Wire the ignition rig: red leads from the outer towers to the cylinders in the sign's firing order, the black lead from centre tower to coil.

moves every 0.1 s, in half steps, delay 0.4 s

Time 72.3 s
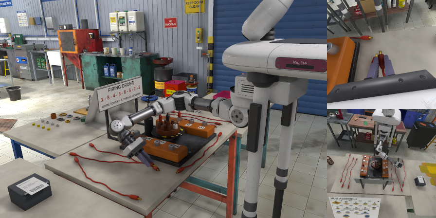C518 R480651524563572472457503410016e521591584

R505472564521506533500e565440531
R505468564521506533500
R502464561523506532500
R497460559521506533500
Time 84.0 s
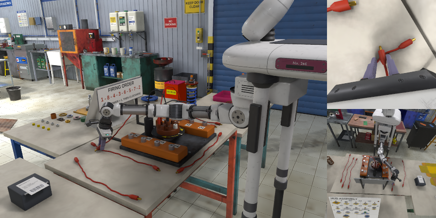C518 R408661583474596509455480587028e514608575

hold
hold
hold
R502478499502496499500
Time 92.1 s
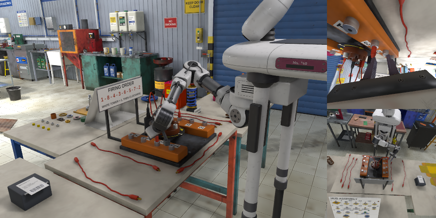C518 R481632550474566571426533442028e533559585

R456506513514474475500e488494485
R457508517514472475500e491504493
R458508518515472477500e493508498
R460508518515474477500e492514501
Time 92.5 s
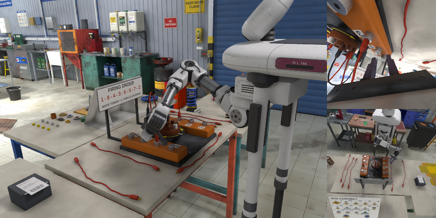C518 R472633552471563573445552434028e529557581

R458506518515474477500e495524510
R459506522515472477500e496522506
R460508524515472477500e498508501
R462506523517474476500e498516507
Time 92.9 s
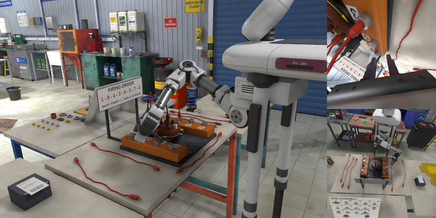C518 R463635556468560573470567432028e527559580

R462506523517474476500e499516509
R461508526515474477500e499506503
R460508524515472477500e500512506
R462506523517472476500e502522512
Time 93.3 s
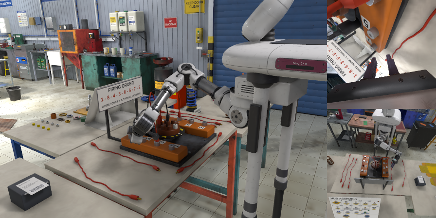C518 R454636560464558573496577437028e526563581

R463508525517474476500
R463508525515474477500e498506501
R462508523515472477500e501518508
R462510523517474476500e501516508
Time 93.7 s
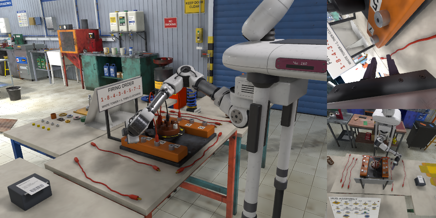C518 R446638566460556572521583448028e526566583

R462510523517474476500
R461508521517474476500
R461506521517472478500
R462508523517472478500
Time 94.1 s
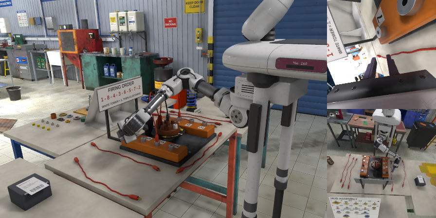C518 R438640571456555570545582464028e526569583

R462508523515474477500e497518503
R461506521515474477500e498520505
R461506521517474476500e492508497
R461504521517474476500e489496489
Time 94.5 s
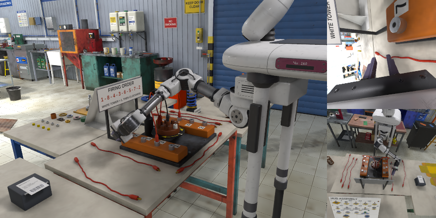C518 R429642576451555568563576485028e524568582

R460504520517474476500
R461504521517474476500
R459504522515474477500
R459502522515474477500e493516498
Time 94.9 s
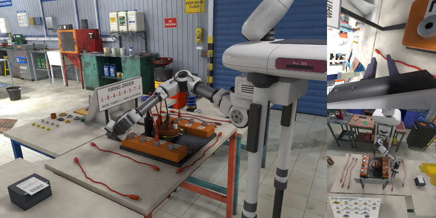C518 R421643580449556565577564506028e523571581

R462502523517474476500e491522499
R464504523517474476500
R463504521517472476500
R463508521517472476500
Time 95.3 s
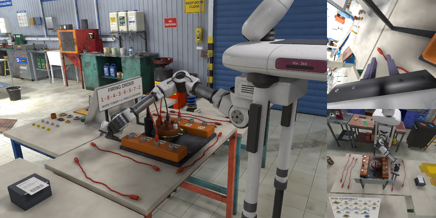C518 R412644585446558562583547528028e520572579

R466512522517474476500
R467518519517474478500
R471522520518474480500
R477526518515476483500
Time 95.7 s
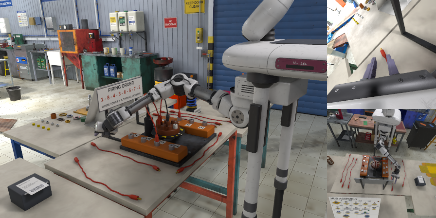C518 R404645590445560558582528549028e517575577

R482524514512480487500
R488522509511486489500
R493516505508492493500
R496510501505496496500
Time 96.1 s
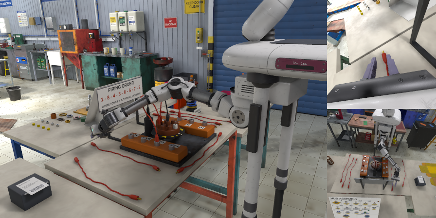C518 R398650594444562555574509566028e514579575

R499506503502498499500
R499502503500498500500
hold
R500500500
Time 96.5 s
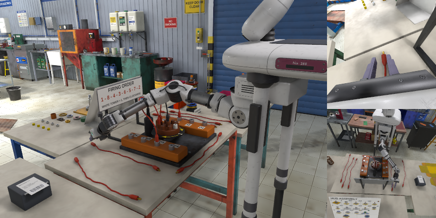C518 R396653595444562555570500572028e513581574

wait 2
R498508505500506500500
R495518510500510500500
R492526512500510500500e487536488
R492528512500508500500e490540491
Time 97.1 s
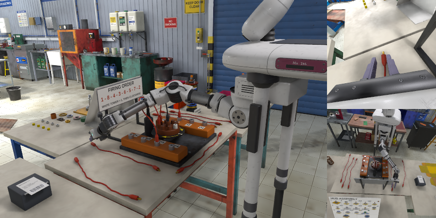C518 R396653596443562554569500572028e513582574

R494528511
R495524508
R494520507
R495514504
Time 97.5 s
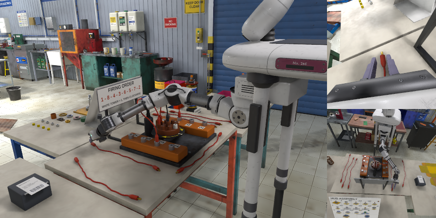C518 R395657598446562558573500568028e510589571

R497510503
hold
hold
R500500500
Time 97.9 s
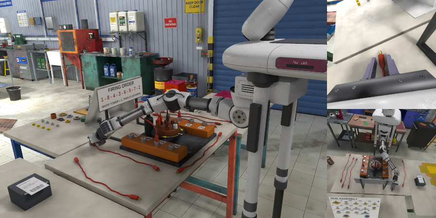C518 R394662599447562558574500567028e509593570

R500500500500500500472
hold
hold
hold
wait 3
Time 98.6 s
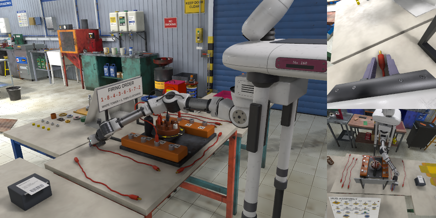C518 R393663600447562558574500567028e509593570

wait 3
R500478500497502503500
R504454500493506505500
R522426500487512511500
R541410501480518516500e543426544
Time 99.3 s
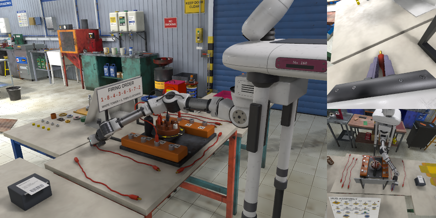C518 R393663599447562558574500567016e509593570

R561404502480522516500
R574410502482522515500
R580416501486522514500
R584420502488522513500
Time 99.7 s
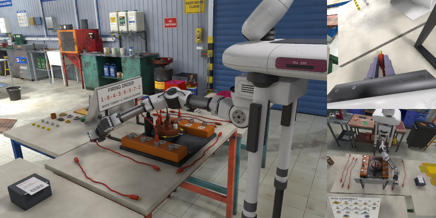C518 R396652599447562557578509562016e514583576

R586420501490522512500e572460543
R587422503492522512500e577488550
R585422504492520512500e574506548
R585420504490520512500e573498538
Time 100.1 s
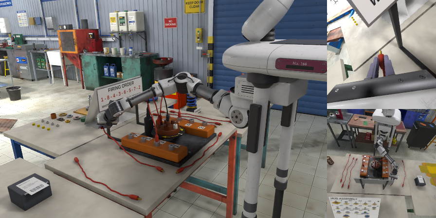C518 R412633600449563558584525547016e529568585

R584416502490520512500e569500534
R584416502490520512500e566492526
R584420502490522512500e565482518
R586422501491522514500e561498519
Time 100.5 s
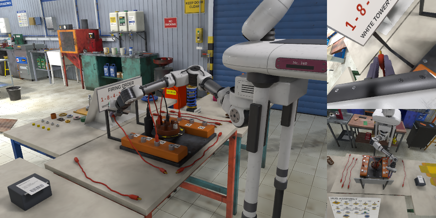C518 R430616600452562561587536532016e545566595

R590426500489522515500e563504519
R594432500487522516500
R600442498487524516500
R605454494485526517500
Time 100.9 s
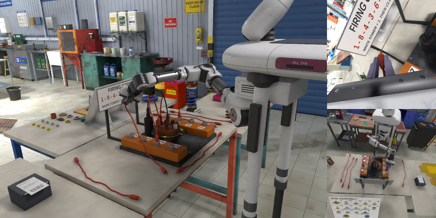C518 R447599600455562564587547516016e559565600

R611474494481528518500e586494506
R613496493477528519500e594502505
R607514493476526520500
R595530498476524520500
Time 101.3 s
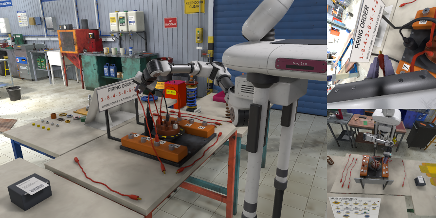C518 R468585600458563565582558498016e574564602

R581540503473522519500
R567546506469520519500
R555546509469518519500
R544546513469516519500e561570496
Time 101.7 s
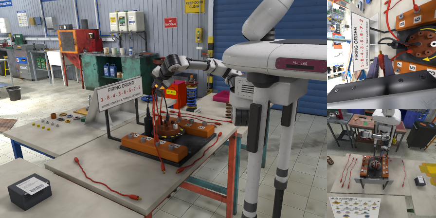C518 R490585598460567563570567474016e593569604

R534544517467514519500
R527542520466514517500
R519540523466514517500
R513540523466514517500
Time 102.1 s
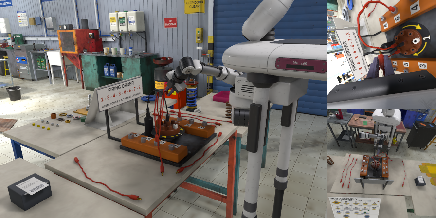C518 R504594599458573554555567450016e607584604

R509538524465512516500
R507536523465512516500
R500536523465512516500
R497536525466512513500e512552487
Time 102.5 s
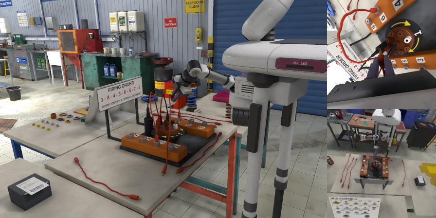C518 R509603603453579539540559429016e615600602

R492536524464512512500
R488534524464514512500
R480532521464514512500
R475530518465514509500
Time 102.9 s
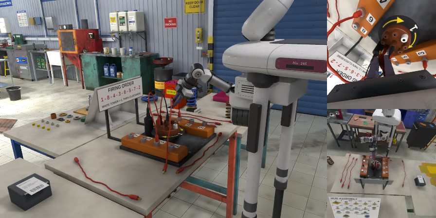C518 R510611608446581523527542413016e618613599

R472526515471512507500
R470522512476512505500
R474514504482510503500
R478508500488508502500
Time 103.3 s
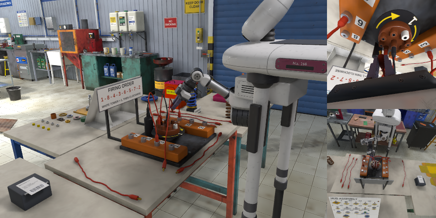C518 R507618613441581506515519403016e615622597

R485504501
R492502501498502501500
hold
R498500501
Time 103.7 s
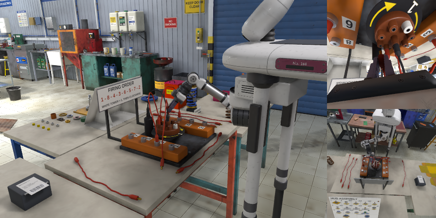C518 R501622615439579498507503400016e610625598

hold
hold
hold
R499510498497500499500
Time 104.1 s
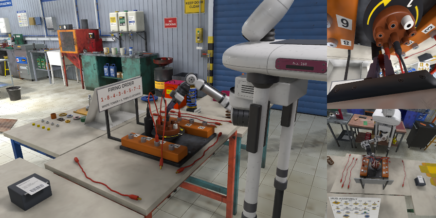C518 R499623615438579498505501400016e609625598

R499520496e505504496
R497526497
R500524500
R500520500
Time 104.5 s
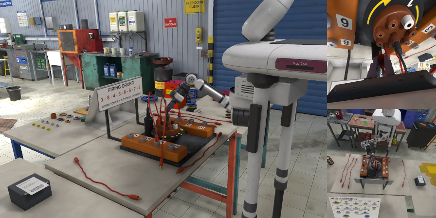C518 R499623615438579498505501400016e609625598

R500514500
R500512500
R500512500
R500508500
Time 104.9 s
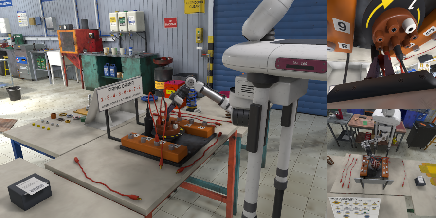C518 R499628615439579497505500400016e610628597

hold
hold
R500510500
R500518500
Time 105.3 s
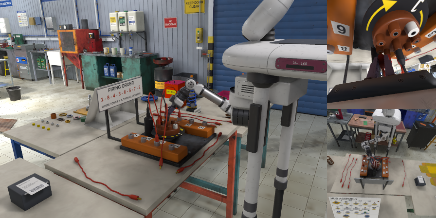C518 R498630615438579497505501400016e610629596

R500522500499500496500
R500522500500500494500
R500518500499500496500
R502516499499500498500
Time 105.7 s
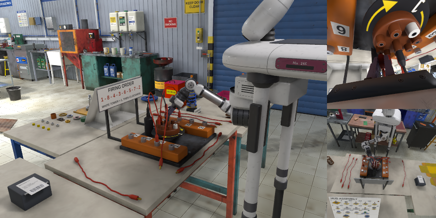C518 R498631615438579497505501400016e610630595

R502516499499500498500
hold
hold
R500506500
